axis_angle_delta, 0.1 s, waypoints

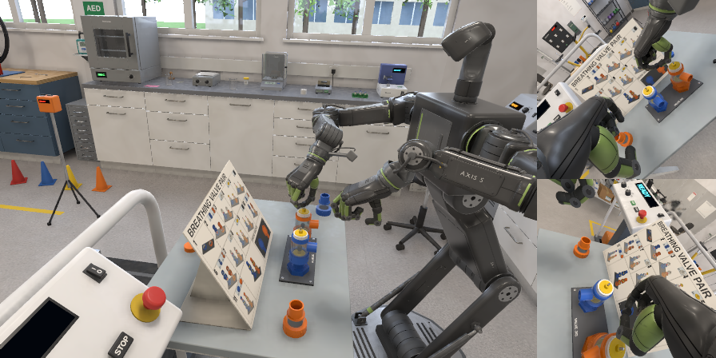R 500 72 182, 0 0 -100, 83 56 0, 2, tips 18 34 107, 19 58 107, 6 45 65, -10 42 58, -22 41 52. L 417 265 243, 0 1 -100, -91 42 1, 27, tips 16 -18 106, 17 -76 107, 6 -44 74, -10 -40 66, -22 -39 60. Base. Camera 722 947 692, -12 -90 -43, -99 12 3

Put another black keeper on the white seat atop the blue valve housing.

right position: 1.6 4.8 0.0; rotation: 0.09 -0.12 0.99 2.5; gripper: 0.0; thumb: 0.0 0.3 -0.1; index: 0.0 -0.3 -0.2; middle: 0.0 0.0 0.0; ring: 0.0 0.0 0.0; little: 0.0 0.0 0.0
left position: 0.0 -0.1 0.0; rotation: 0.81 -0.33 -0.49 0.2; index: 0.0 0.0 0.0; middle: 0.0 0.0 0.0; ring: 0.0 0.1 0.0; little: 0.0 0.0 0.0
base: 0.1 0.0 0.0
